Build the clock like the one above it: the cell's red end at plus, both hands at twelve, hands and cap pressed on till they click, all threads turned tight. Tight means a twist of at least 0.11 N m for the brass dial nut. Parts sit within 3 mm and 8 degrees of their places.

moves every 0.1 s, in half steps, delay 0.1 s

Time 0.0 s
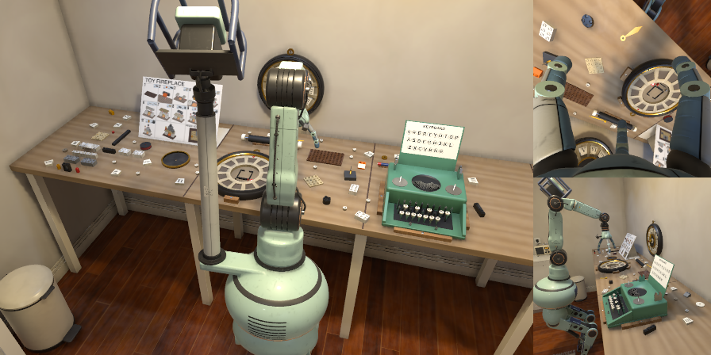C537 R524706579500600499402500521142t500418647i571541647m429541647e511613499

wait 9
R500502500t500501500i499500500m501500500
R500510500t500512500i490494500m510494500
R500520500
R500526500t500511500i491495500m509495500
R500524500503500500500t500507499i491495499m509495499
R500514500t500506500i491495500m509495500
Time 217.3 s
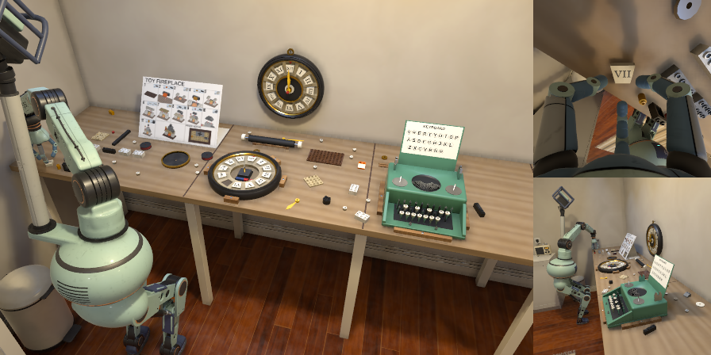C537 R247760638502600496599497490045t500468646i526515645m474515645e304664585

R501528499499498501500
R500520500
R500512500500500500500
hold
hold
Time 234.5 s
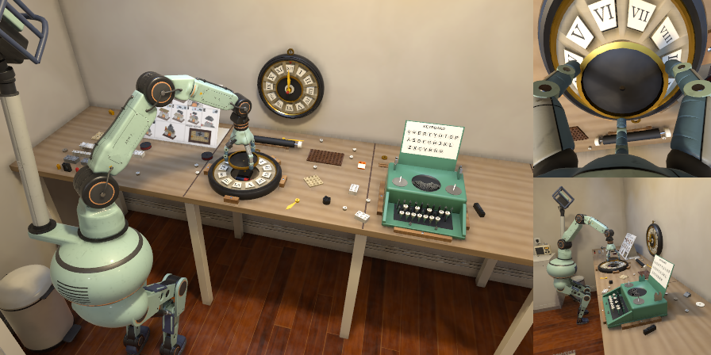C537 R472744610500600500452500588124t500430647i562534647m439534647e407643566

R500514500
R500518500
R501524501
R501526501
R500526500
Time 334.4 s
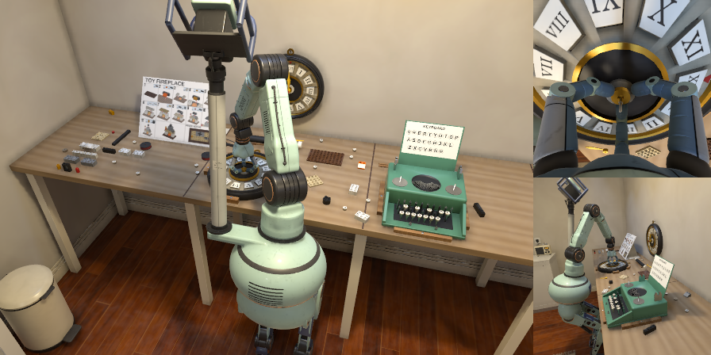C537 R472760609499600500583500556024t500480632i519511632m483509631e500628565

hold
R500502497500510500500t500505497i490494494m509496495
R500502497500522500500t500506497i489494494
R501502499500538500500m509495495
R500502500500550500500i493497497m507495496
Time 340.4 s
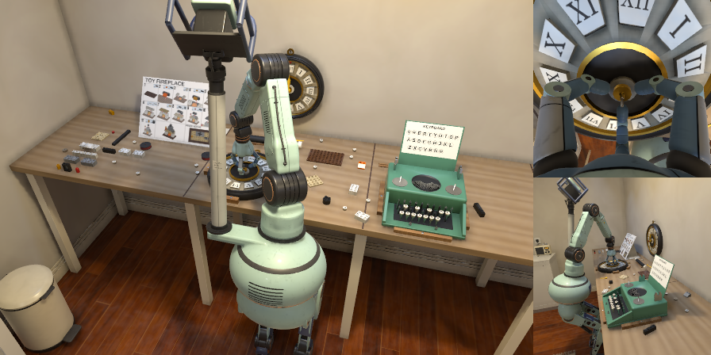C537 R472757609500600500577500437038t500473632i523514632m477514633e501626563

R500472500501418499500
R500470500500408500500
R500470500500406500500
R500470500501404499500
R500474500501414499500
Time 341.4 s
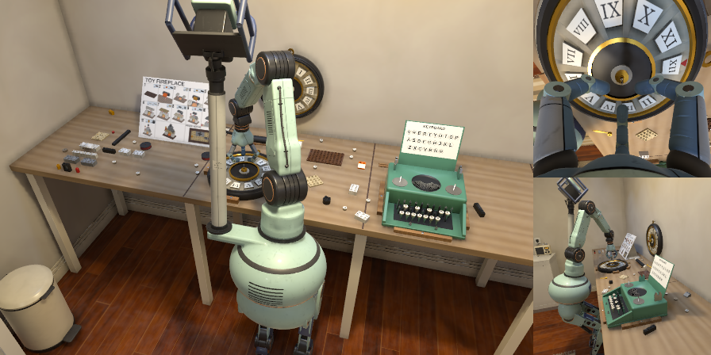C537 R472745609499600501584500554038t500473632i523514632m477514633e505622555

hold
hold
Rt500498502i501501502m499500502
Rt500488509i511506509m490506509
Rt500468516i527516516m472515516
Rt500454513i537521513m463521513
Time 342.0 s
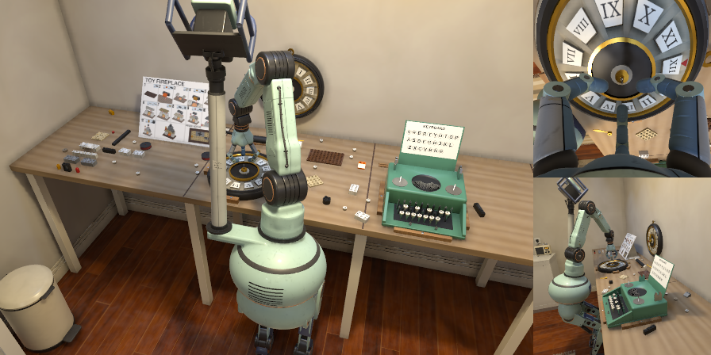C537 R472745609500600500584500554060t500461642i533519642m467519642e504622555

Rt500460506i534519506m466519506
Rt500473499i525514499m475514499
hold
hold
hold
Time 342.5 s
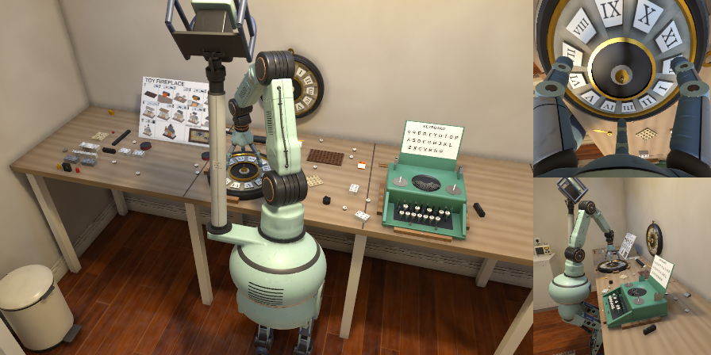C537 R472745609500600500584500554142t500418647i571541647m429541647e504622555

Rt500511500i491495500m509495500
Rt500513500i490494500m510494500
Ri491495499m510495499
Rt500507499i492495499m509496499
Rt500505499i491495499m509495499
Rt500505500i490494500m510494500
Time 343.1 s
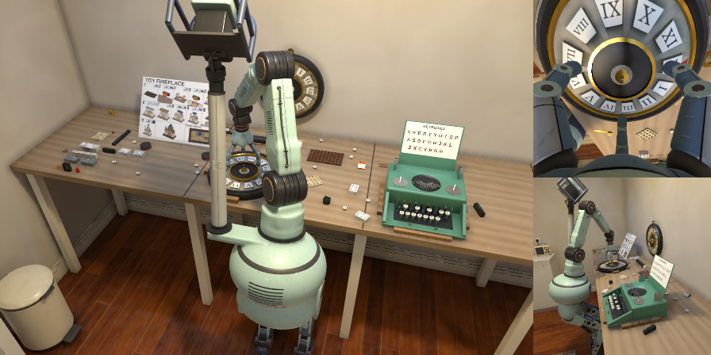C537 R472745609500600500584500554118t500432647i558534647m442534647e504622555

Rt500506500i489494500m511494500
Rt500507500i489494500m511493500
Rt500508500i489494500m511494500
Rt500508500i489494500m511494500
Rt500508500i489494500m511494500
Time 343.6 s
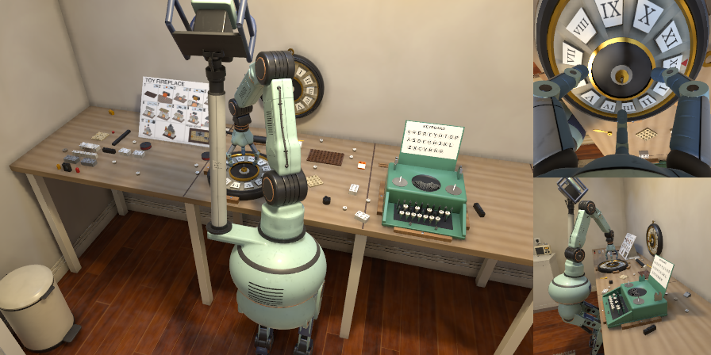C537 R472745609500600500584500554091t500441647i544526646m456525646e504622555

Rt500508500i490494500m510494500
Rt500509500i490494500m510494500
Rt500511500i490494500m510494500
Rt500512500i490494500m509494500
Rt500512500i496498500m504498500
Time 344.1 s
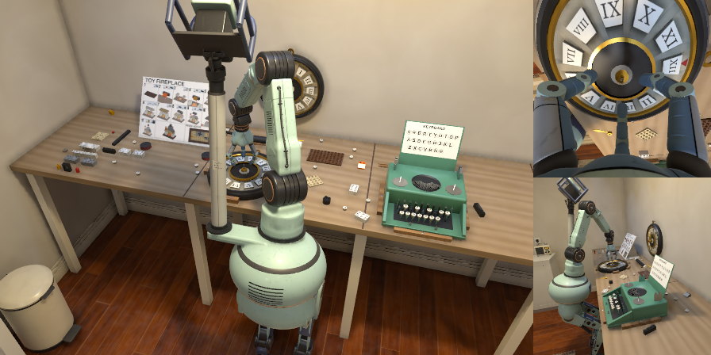C537 R472745609500600500584500554056t500456647i528516647m472516647e504622555

Rt500512500i496497500m504498500
Rt500512500
Rt500502499i494497499m506497499
Rt500503500i499499500m501499500
Rt500503499i496498499m503498499
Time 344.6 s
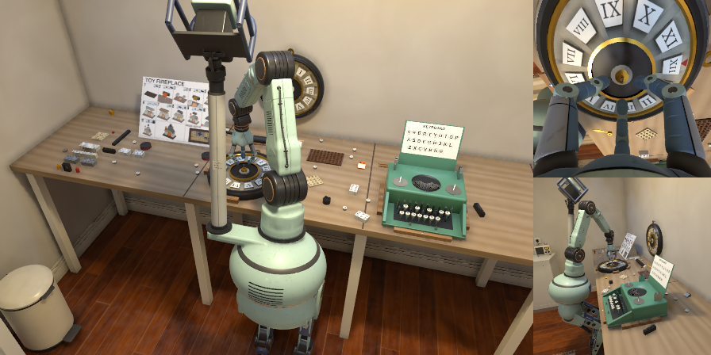C537 R472745609500600500584500554037t500471647i523513646m478513646e504622555

Rt500503500i501501500m498501500
Rt500502499i497499499m502499499
Rt500501501i502501501m498501501
hold
Rt500501501
hold
R500502500
R500506500
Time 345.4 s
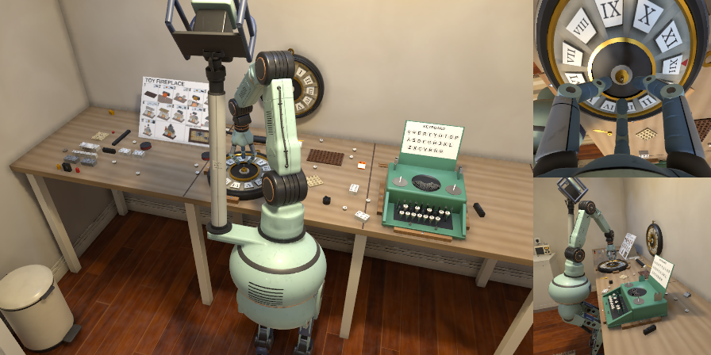C537 R472745609500600500584500554035t500474647i522513647m478513647e504622555

R500506500
R500506500
R500506500
R500506500
R500506500
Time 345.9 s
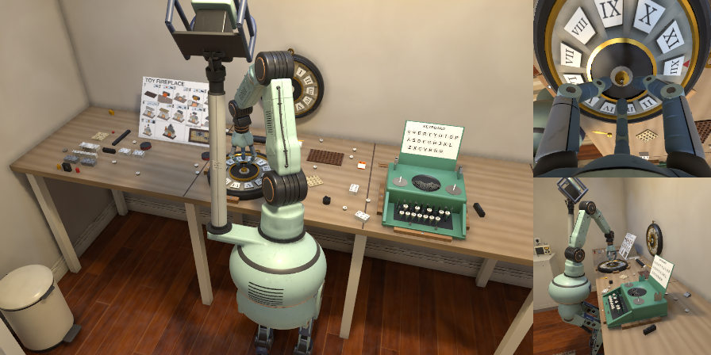C537 R472746609500600500584500554035t500474647i522513647m478513647e504622556

R500508500
R500506500
R500506500
R500506500
R500506500
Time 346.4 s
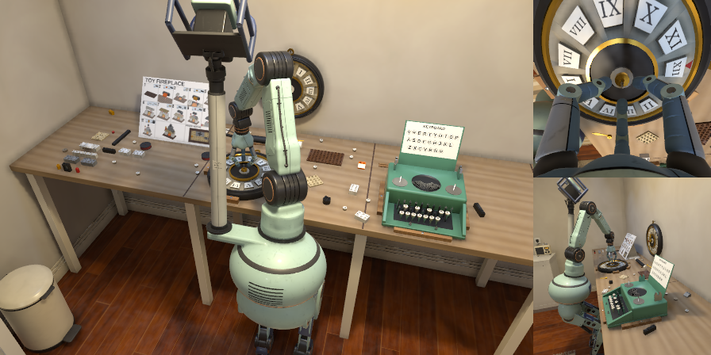C537 R472748609500600500584500554035t500474647i522513647m478513647e504623557

R500506500
R500506500
R500506500
R500506500
R501506501
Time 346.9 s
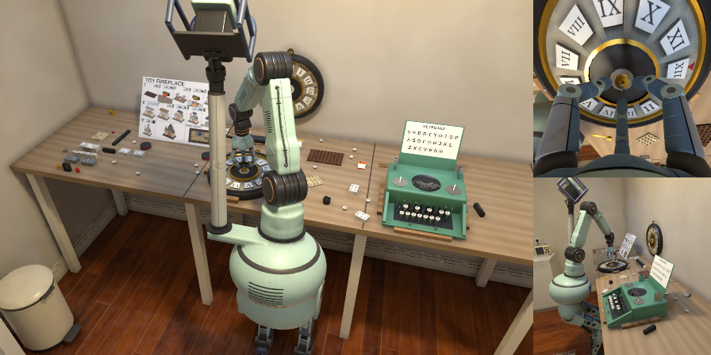C537 R472750609500600500584500554035t500474647i522513647m478513647e503623558

R501506501
R499506501
R499506499
R500506500
R500506500
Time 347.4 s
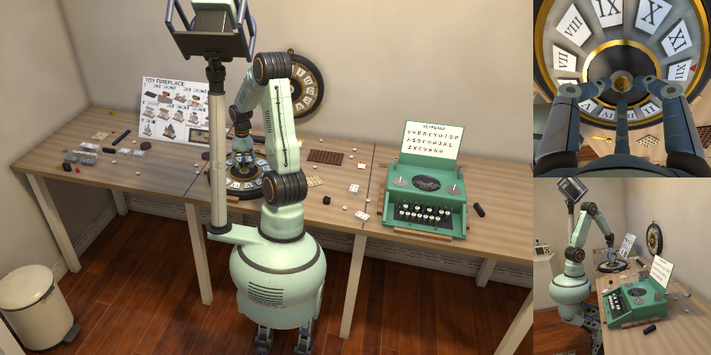C537 R472752609500600500584500554035t500474647i522513647m478513647e503624559

R500506500
R500506500
R500506500
R500504500
R500502500
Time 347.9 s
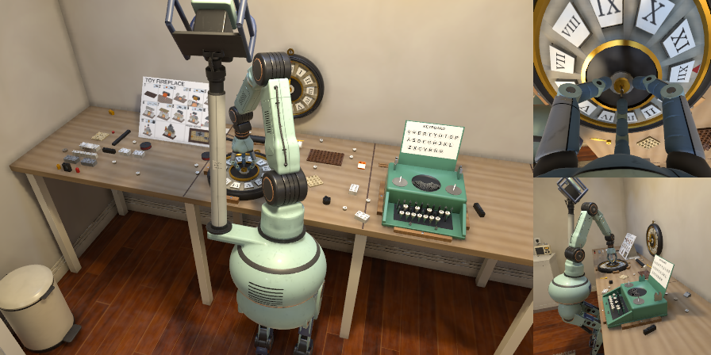C537 R472753609500600500584500554035t500474647i522513647m478513647e502625560

hold
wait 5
R499506499
R499512499
R500514497
R500512497
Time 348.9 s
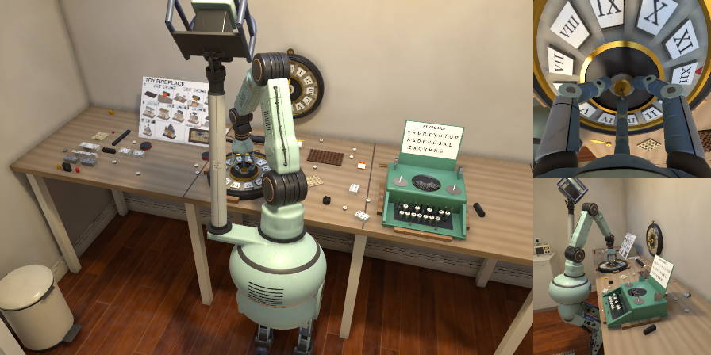C537 R472755609500600500584500554035t500474647i522513647m478513647e502625561

hold
R500502500
Rt500506500i495497500m505497500
hold
Rt500506500
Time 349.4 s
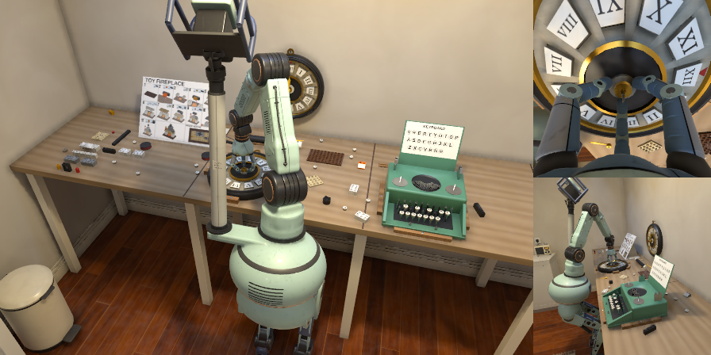C537 R472756608500600500584500554031t500477647i521512647m479512647e501626562

Rt500506500i499499500m500500499
Rt500506499i499500499m500500499
Rt500507497i490495496m510495496
Rt500512494i482490491m518490492
Rt500517490i475485485m525486486
hold
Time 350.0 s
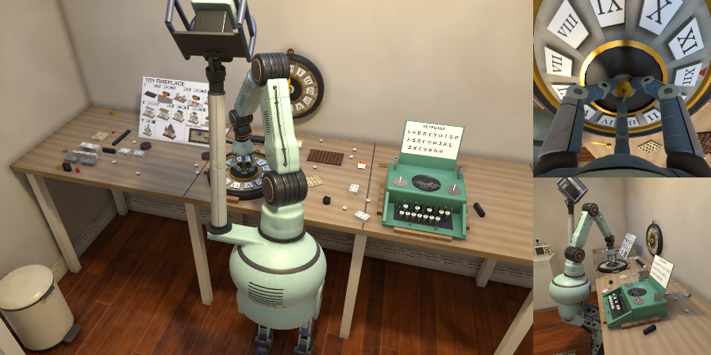C537 R472756608500600500584500554027t500482647i520511647m480512647e501626562

Rm524486486
Ri475486486
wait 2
R499502501500512500500
R499502501500524500500
R500502500500530500500
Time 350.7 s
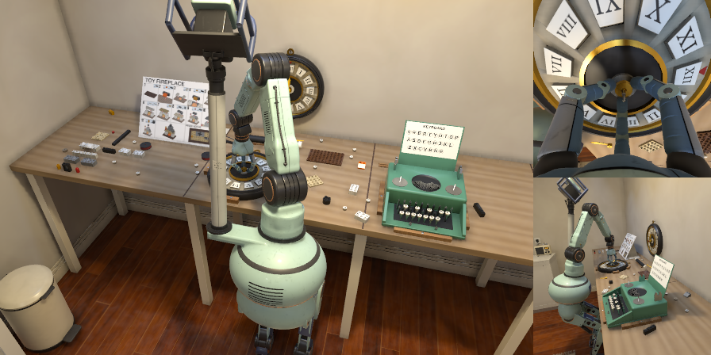C537 R472756608500600500586500551027t500481647i520511647m480512647e501626562

R499500501500536500500
R500500503499538501500
R500502503499538501500
R500502500500538500500
R500500500500538500500
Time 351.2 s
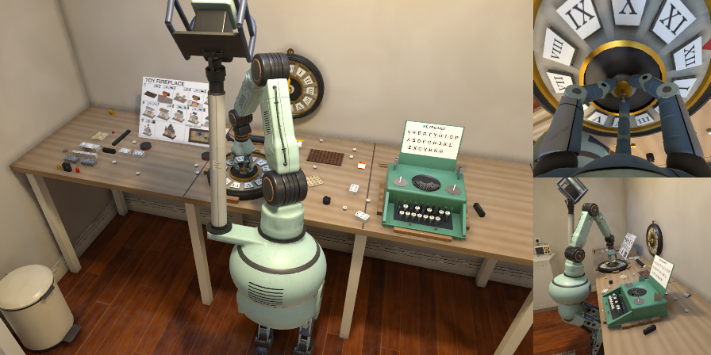C537 R472756609500600500598500522026t500481647i521506647m483515647e501626562

R500500500500534500500
R500500500500528500500
R500500500500516500500
hold
hold
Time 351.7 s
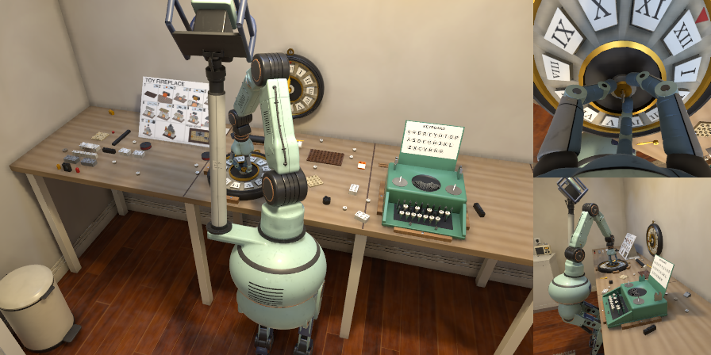C537 R472756609501600500600499496027t500482646i522501647m485519647e501626562

Rt500516492i474494487m520480487
Rt500510495i480497491m514484491
Rt500499499i492504497m502491497
Rt500491501i502509500m493496500
Rt500489501i503511500m491497500
Rt500490501i504511500m491497500
Rt500496500i502508500m494498500
Ri500503500m498498500
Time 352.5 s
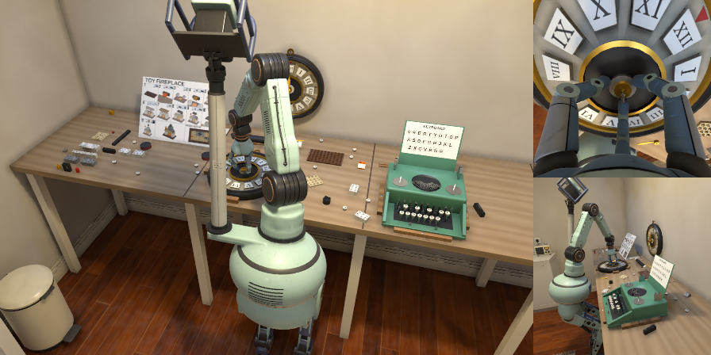C537 R472756609501600500600499495040t500471647i525512646m477515646e501626562

R500498500m500499500
R500490500
R500476500
R500460500
R500452500
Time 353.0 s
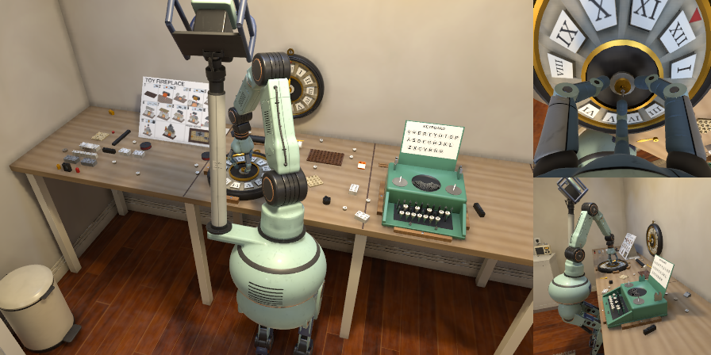C537 R472752609501600500600499495040t500472646i524514646m476514646e502625560

R500456500
R500470500
R500484500
hold
hold
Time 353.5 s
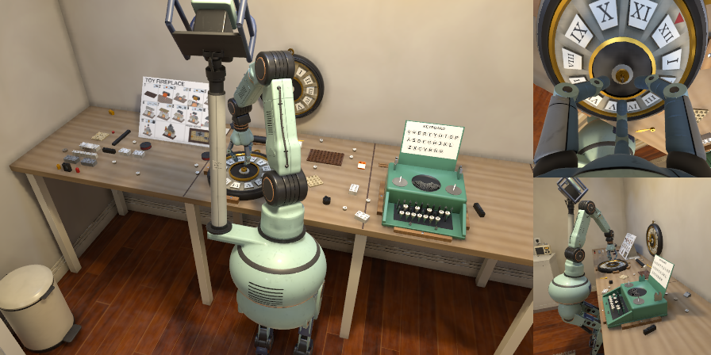C537 R472744609501600500600499495040t500472646i524514646m476514646e504622554

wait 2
R512500514503498503500t500505500i496498500m504498500
R527502530506494503500
R549504553510488504500m504498500
R565504574512482505500t500505500i496498500m504498500
R577506587514480505500t500505500i496498500m504498500
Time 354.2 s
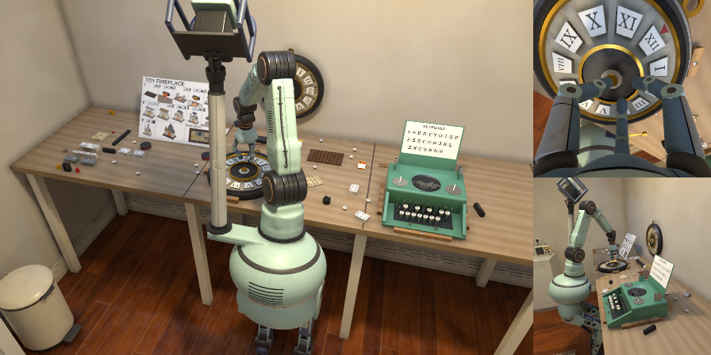C537 R479745617497600505600503502032t500476646i521512646m479512646e507623557

R583510593517480505500i496498500m504498500
R586510596519478504500t500505500i496497500m504498500
R583510593519478504500t500505500i496497500m504498500
R584510594519478504500m504498500
R583510593519478504500t500505500i496498500m504498500
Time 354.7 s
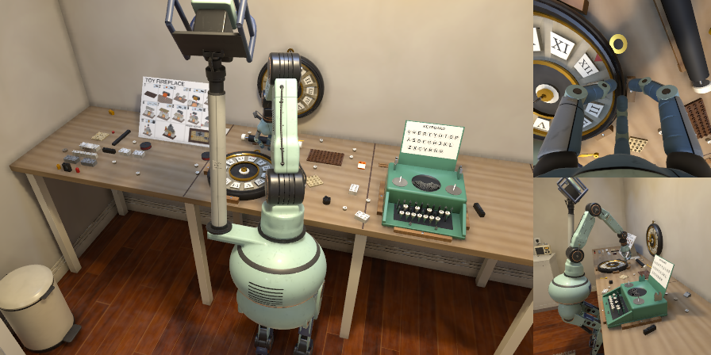C537 R499747641490598517598506520019t500483646i516509646m484509646e513627565

R581510589520478502500t500505500i496498500m504498500
R583512584521478501500i496498500m504497500
R580514579521480501500i496498500m504497500
R572516575518482501500t500503499i497498498m504498498
R562518571516484501500t500508496i490494494m510494494
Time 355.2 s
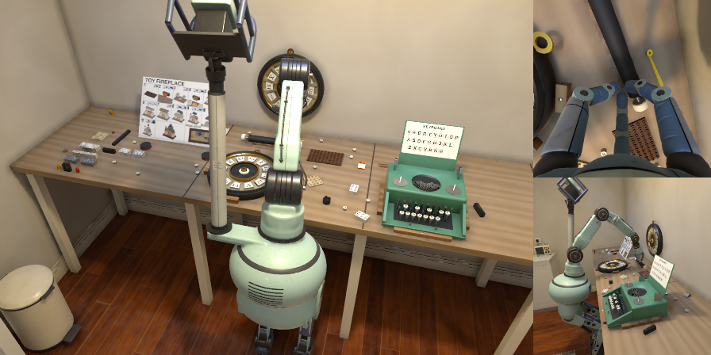C537 R523750667482593532591503542006t500489646i510506647m490505647e524640580

R548520563511488500500t500503499i496497498m504498498
R527520544507494498500t500507496i490494495m510494494
R512516522t500501499i498499499m503498499
R503512508503500500500t500501500i499500500m501499500
R501508501
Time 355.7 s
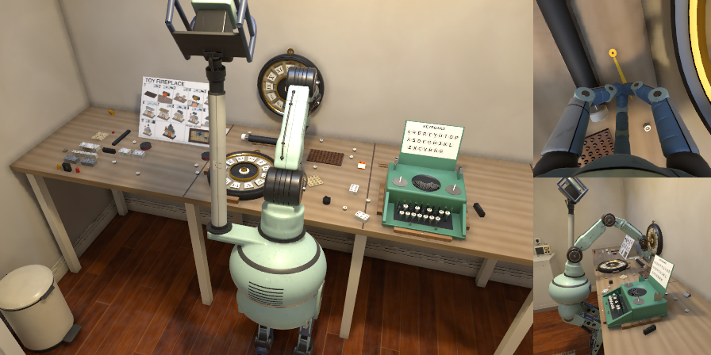C537 R532755679480591537588500548000t500492645i507504645m494504645e529648586

R500504500t500501500
Rt500498501i501501502m498501502
Rm498501501
Rm499501501
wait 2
R499510504
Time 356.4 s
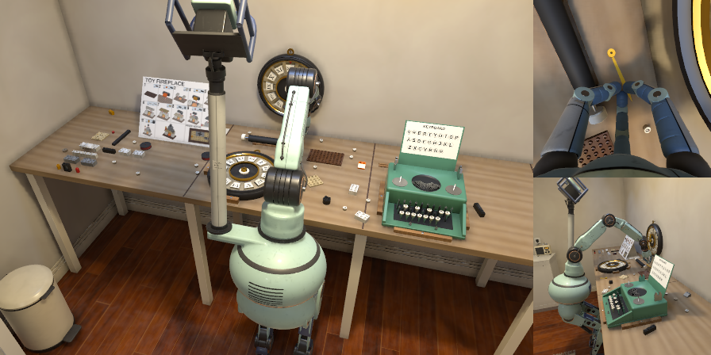C537 R531756679480591537588500548004t500490647i509505647m491505647e529648586

R499520510
R498528517
R498532520
R496530516
R496522510
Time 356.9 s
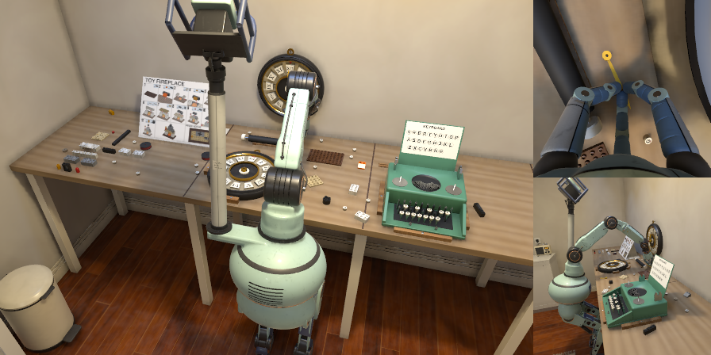C537 R531763683479591537588500548004t500490647i509505647m491505647e529655591

R497514503
R500508500
hold
hold
R506502500m498500501
R511502497
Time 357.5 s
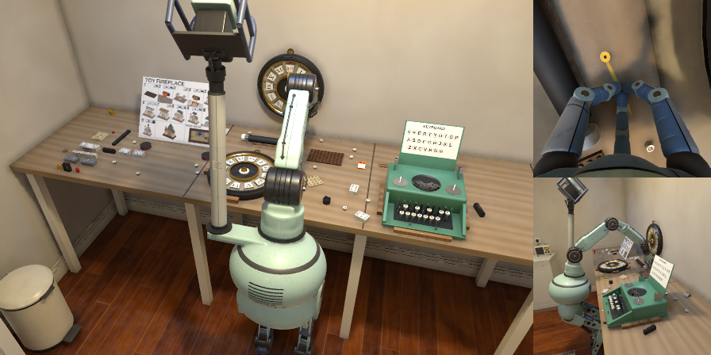C537 R531765683479591537588500548003t500490647i509505647m493505646e529656592

R521502492m497501501
R529500489
R539500487m496502502
R545502484m496502502
R549502480
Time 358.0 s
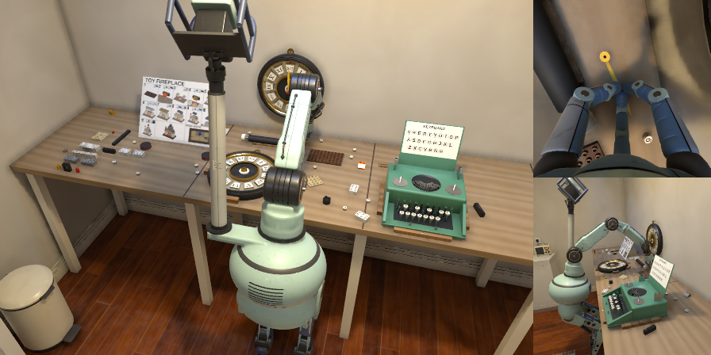C537 R537765681479590537588500548003t500490647i509505647m493504646e532655591

R550502478
R551502477m495503502
R549502477
R549502477
R549502477m494503503
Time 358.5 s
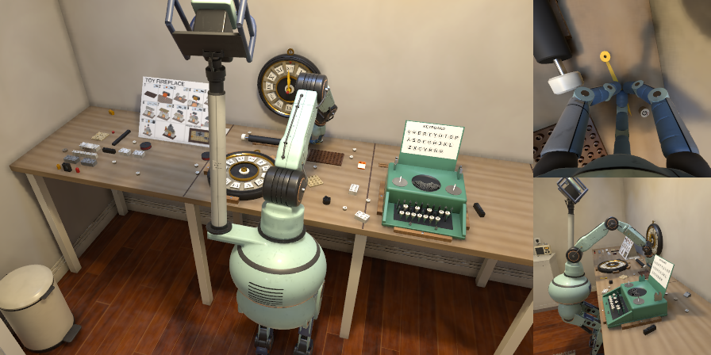C537 R550765675479590538588500548003t500490647i509505647m493504646e538655588

R550500478
R550500481
R552502482m494503503
R553502484m494503503
R553502484
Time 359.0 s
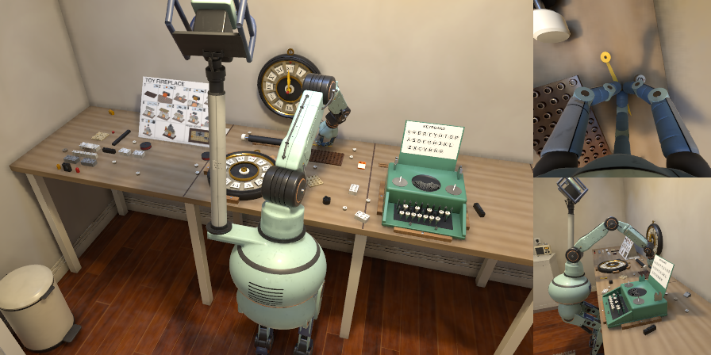C537 R565765669479590537588500548003t500490647i509505647m492505646e546655585

R549502485
R542504487
R536502490
R524498495m493504504
R514492497m493504504
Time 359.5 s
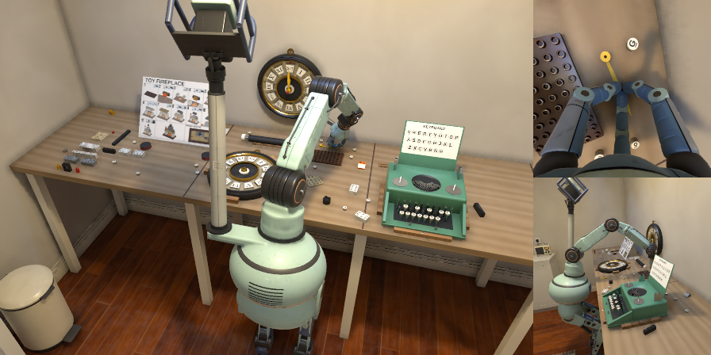C537 R576764666479590537588500548003t500490647i509505647m492505646e551657584

R508478494
R507466490m495502502
R505464488m502499499
R505470488m505497497
R505482494
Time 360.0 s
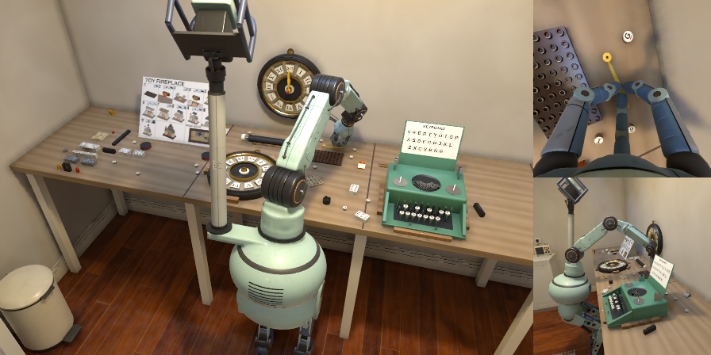C537 R579757664479590537588500548007t500490647i509505647m487508649e550652580

R501494499
hold
R500500500
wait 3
R500496500t500489500i510506500m491506500
R500490497t500477500i520511500m481511500
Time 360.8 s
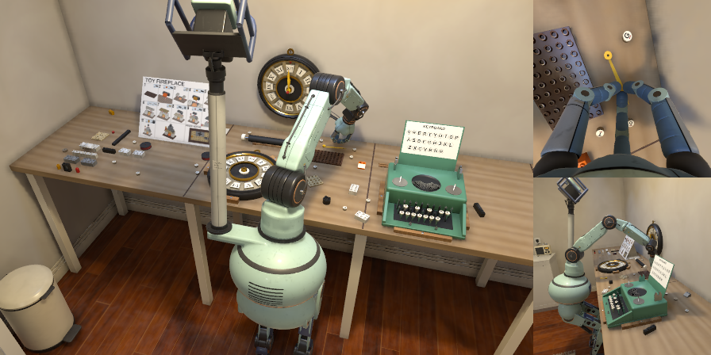C537 R579756663479590537588500548005t500489647i509505647m491505647e550651580

R496484483500496497500
R494482462500490494500
R493486434497480489500
R495490408495470482500
R494492391495460479500
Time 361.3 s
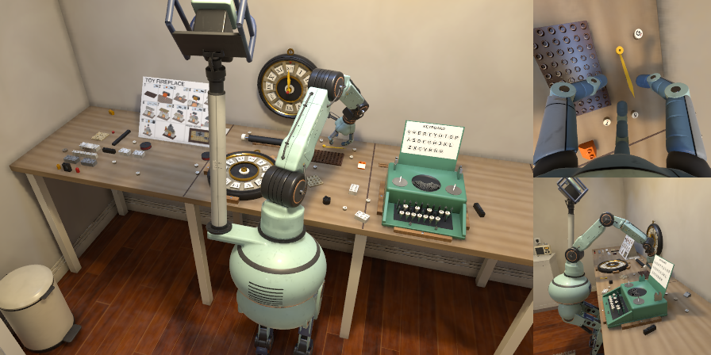C537 R578752652481592535582495557049t500467647i528516647m472516647e547642573

R494492380493454478500
R493492371491452478500
R493494369489452479500
R492494370489452482500
R490494369489452482500
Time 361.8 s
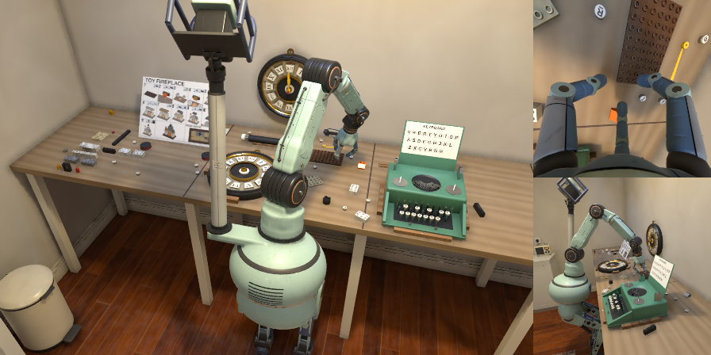C537 R577750619488597523549486586049t500467647i528516647m472516647e540628558

R492494367488450483500
R493494366487450485500
R492494364485450486500
R492494367485450486500
R492492370485452486500
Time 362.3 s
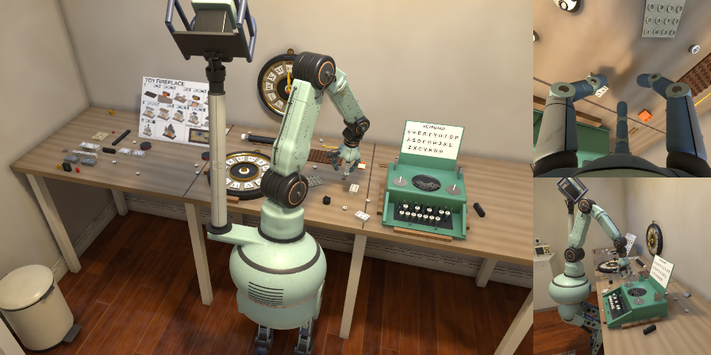C537 R575749586494599512508489599049t500467647i528516647m472516647e533620546

R492494381485456489500
R493496407487466493500
R496498439490476496500
R499498472
R501500490
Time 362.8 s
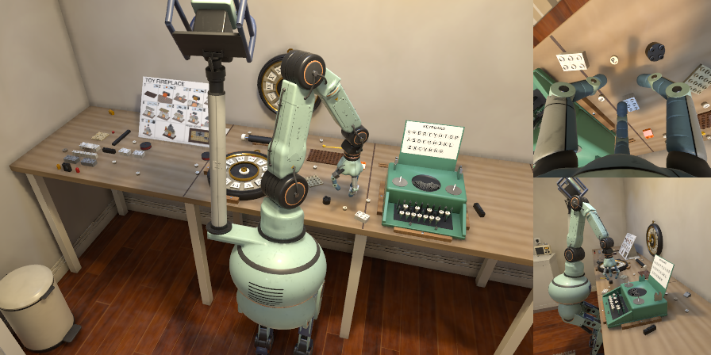C537 R573747559499600501473499596049t500467647i528516647m472516647e524616537

hold
hold
hold
Rt500493502i506504502m494504502
Rt500477504i520512504m480512504
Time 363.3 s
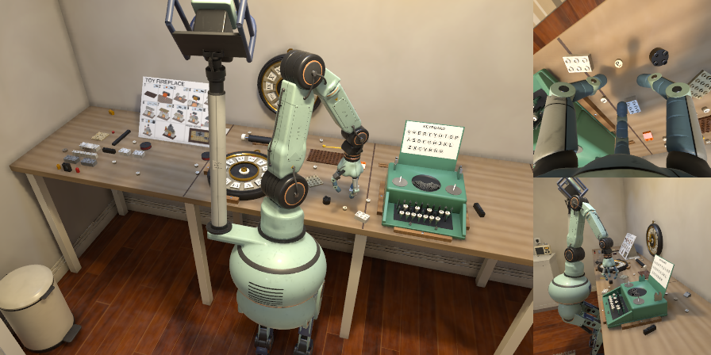C537 R573747558500600500472500596051t500466647i529517647m471517647e524616536

Rt500463503i534520502m466520502
Rt500459498i536521498m464521498
Ri526515495m474515495
hold
Ri505503498
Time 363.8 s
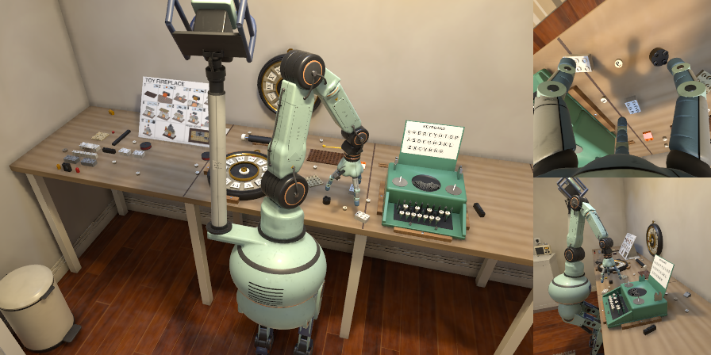C537 R573747558500600500472500596141t500420648i568539648m432539648e524616536

hold
Rm499500500
Rt500505500i495497500m506496500
R500506500t500512500i490494500m511493501
R500514500i490494500m511494500
